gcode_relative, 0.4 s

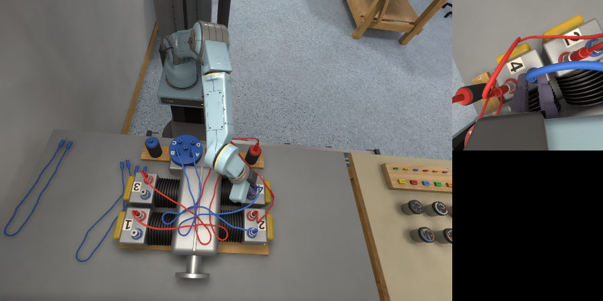R 674 323 207, 18 62 -77, 96 -26 1, 13. Base. Camera 900 172 883, -47 7 -88, -3 99 10

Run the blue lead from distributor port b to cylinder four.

G91 G1 X0.1 Y0.4 Z-11.9 A0.0 B0.0 C0.0 S0.0
